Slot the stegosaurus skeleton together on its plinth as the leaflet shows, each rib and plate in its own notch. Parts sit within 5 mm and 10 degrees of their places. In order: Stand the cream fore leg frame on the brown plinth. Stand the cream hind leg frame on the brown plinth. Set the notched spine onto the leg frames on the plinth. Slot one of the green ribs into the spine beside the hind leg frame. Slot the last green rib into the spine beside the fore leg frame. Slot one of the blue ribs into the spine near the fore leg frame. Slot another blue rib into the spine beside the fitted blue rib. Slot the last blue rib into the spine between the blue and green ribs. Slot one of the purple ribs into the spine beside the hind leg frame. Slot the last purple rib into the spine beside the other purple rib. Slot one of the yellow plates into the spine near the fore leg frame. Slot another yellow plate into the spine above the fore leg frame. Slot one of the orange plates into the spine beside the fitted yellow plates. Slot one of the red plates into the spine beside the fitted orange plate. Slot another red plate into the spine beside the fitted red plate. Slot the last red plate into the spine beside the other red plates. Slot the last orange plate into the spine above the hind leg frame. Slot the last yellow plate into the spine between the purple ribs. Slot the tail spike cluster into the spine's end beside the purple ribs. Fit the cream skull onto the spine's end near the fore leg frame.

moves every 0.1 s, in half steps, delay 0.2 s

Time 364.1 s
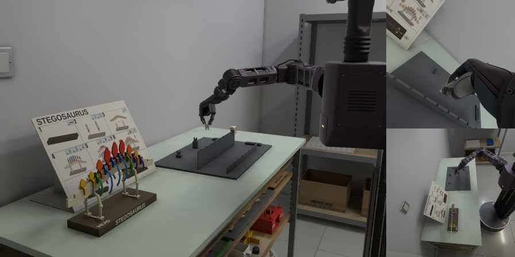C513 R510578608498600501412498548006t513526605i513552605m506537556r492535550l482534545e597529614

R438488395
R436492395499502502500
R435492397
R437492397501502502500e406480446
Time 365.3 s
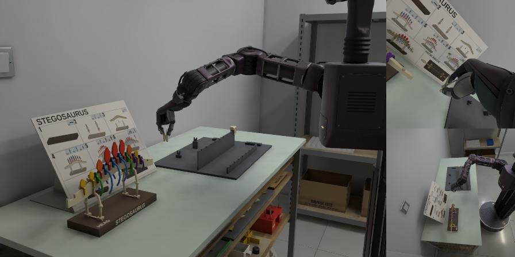C513 R472574548495600501415495552006t513526605i513552605m506537556r492535550l482534545e545516578

R453510421501502504500
R467520444
R479524464
R493524483
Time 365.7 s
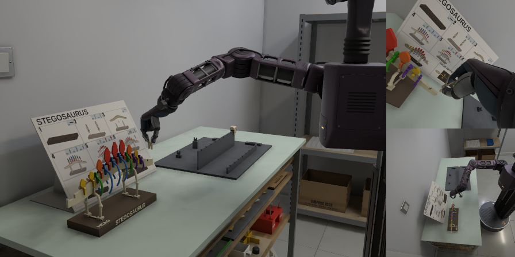C513 R463576533495600502415494553006t513526605i513552605m506537556r492535550l482534545e538517564

R498518493
R502512499
R502506499
hold
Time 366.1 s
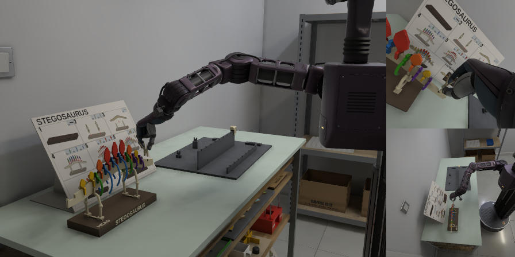C513 R461581530494600501415494553006t513526605i513552605m506537556r492535550l482534545e536521559

hold
Rt499506498r500500499
hold
hold
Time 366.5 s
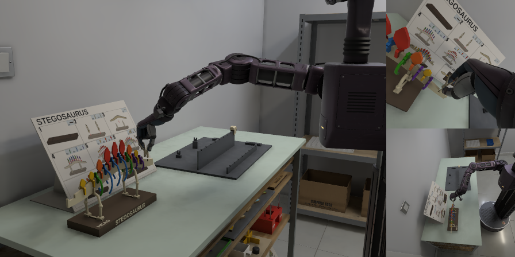C513 R461581530494600502415494553006t513526605i513552605m506537556r492535550l482534545e536522559

hold
hold
R502500499
hold
hold
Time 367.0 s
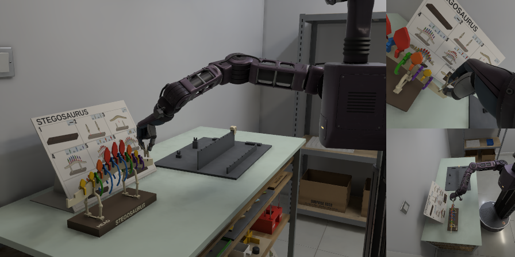C513 R461581530494600502415494553006t512526604i513552605m506537556r492535549l482534545e536522559

R502500499499500502500t502506498
R504504501496498505500
R504506501494498505500
R504508501
R502508499
R501510498
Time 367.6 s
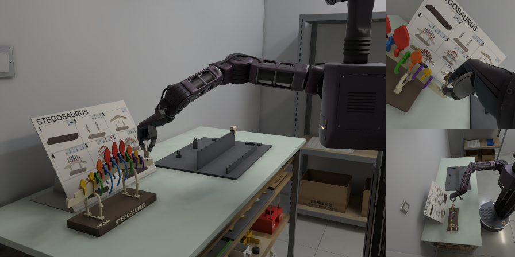C513 R462582531491600499415493552006t513526604i513552605m506537556r492535549l482534545e537522561

R501508498
R503508497
R503508497
R501510498
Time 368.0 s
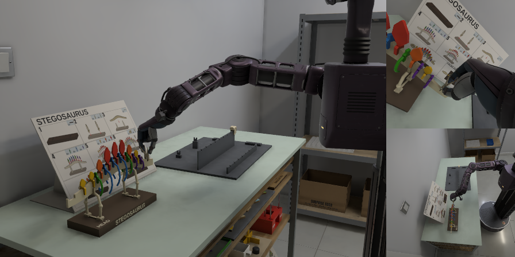C513 R462584531492600499415493552006t513526604i513552605m506537556r492535549l482534545e536523561

R501508498
R501508498
R502506499
R502506499
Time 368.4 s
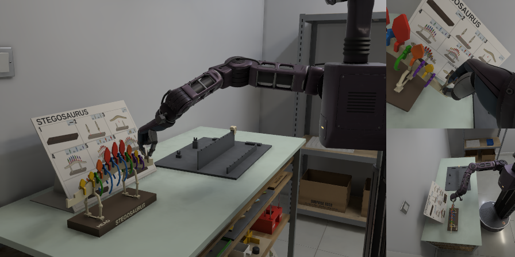C513 R462586531492600499415493552006t513526604i513552605m506537556r492535549l482534545e536524561

hold
hold
Rt500506499i501494498
hold
